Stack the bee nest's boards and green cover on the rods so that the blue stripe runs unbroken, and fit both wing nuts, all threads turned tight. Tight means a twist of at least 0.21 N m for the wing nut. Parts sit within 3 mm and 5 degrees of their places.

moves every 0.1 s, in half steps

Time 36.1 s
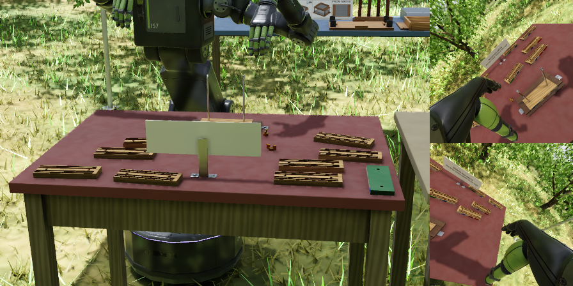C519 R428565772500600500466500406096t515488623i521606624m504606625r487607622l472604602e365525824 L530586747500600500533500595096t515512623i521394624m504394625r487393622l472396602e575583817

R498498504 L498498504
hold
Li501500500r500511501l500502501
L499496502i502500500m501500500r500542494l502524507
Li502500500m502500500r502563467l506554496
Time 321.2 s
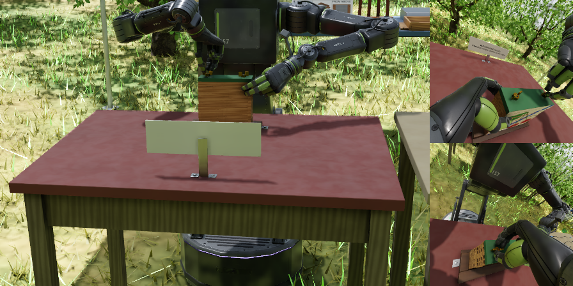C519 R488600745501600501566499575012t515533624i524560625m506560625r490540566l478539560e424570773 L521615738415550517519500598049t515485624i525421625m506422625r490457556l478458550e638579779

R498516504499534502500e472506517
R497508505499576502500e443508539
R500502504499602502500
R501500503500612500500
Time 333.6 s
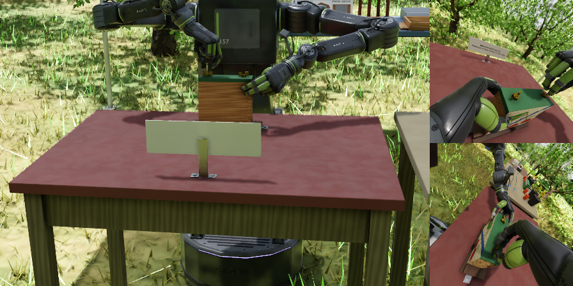C519 R488597745500600500598500481013t515533624i524560625m506561625r490540566l478539560e404563790 L520615738415550517519500598049t514485624i524421625m506422625r490457556l478458550e638579779

R496500503500392500500
R497498501498386499500
R497498501498384499500e580506437 Lt502465491i497522496
R498508499499396502500
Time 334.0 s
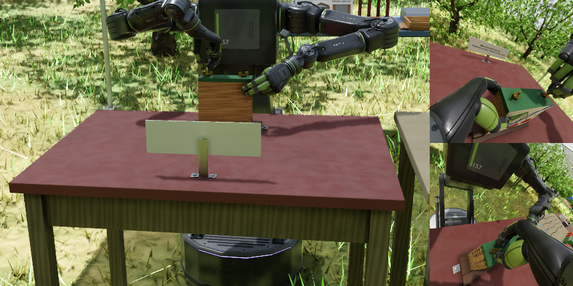C519 R487598745501600500579499562013t515533624i524560625m506561625r490540566l478539560e418569777 L521615738415550517519500598049t515485624i524421625m506422625r490457556l478458550e638579779

R500520500499420502500e560502463
R499522502499466502500e526504484
R498516504499518502500e485512508
R498510504499558502500e458516526
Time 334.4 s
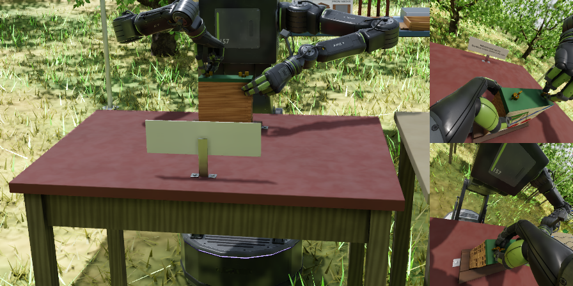C519 R488602745500600501571500570013t515533624i524560625m506561625r490540566l478539560e423571774 L521615738415550517519500598049t515485624i524421625m506422625r490457556l478458550e638579779

R498502504500580500500e440510540
R500498504500588500500
R501498503500590500500
R501498503498580499500
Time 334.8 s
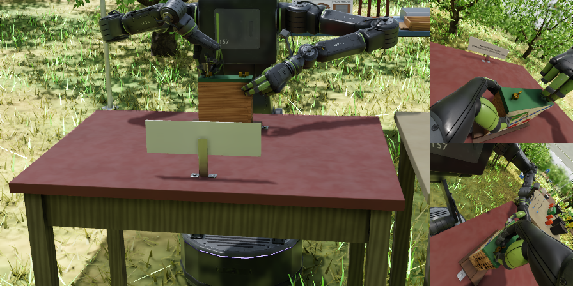C519 R488602745500600500599500513015t514532624i524560625m506563626r490540566l478539560e411572783 L521615738415550517519500598049t515485624i524421625m506422625r490457556l478458550e638579779

R501498503498564499500m500497499
R499498502501540498500
Rm500496499
Rt503502500
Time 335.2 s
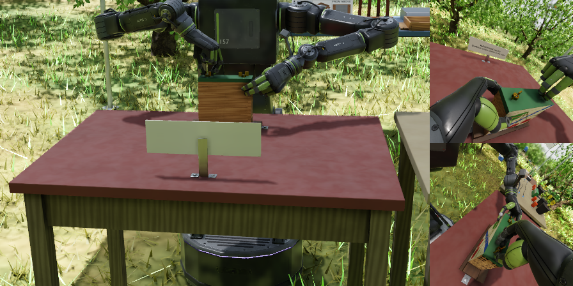C519 R488602745500600500599500488015t513532624i524560625m507563626r490540566l478539560e406571788 L521615738415550517519500598049t515485624i524421625m506422625r490457556l478458550e638579779

Rm499495499
Rt504503501
R499498502499506502500e496490505
R499498502499526502500m500495498
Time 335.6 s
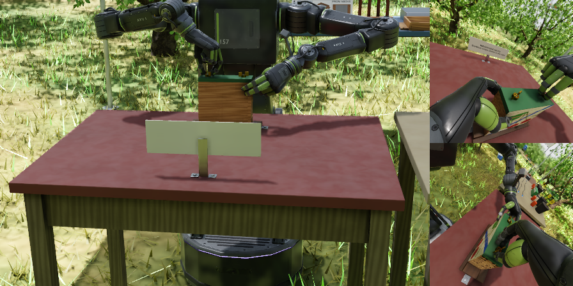C519 R488602745500600500599500484014t514532625i524560625m506562626r490540566l478539560e406570788 L521615738415550517519500598049t515485624i524421625m506422625r490457556l478458550e638579779

R499500502500542500500
R499500502500548500500t503503499
R498500504500542500500m499494498
R498500504500524500500
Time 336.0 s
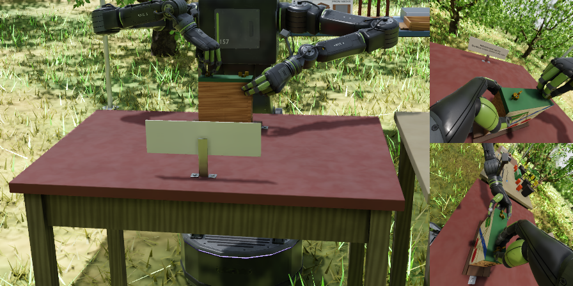C519 R488602745500600500589500455014t515532625i524560625m507562626r490540566l478539560e403567791 L521615738415550517519500598049t515485624i524421625m506422625r490457556l478458550e638579779

Rt504503499
hold
Rt503503498m499493497
hold
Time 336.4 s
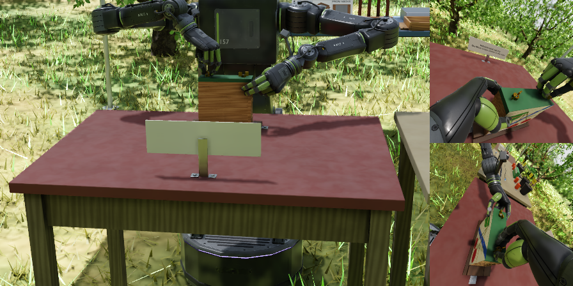C519 R488602745500600500589500454013t515533624i524560625m506562626r490540566l478539560e403567792 L521615738415550517520500598049t515485624i524421625m506422625r490457556l478458550e638579779

Rt503503499
R499498502500508500500
R499498502500532500500
R500498500500552500500
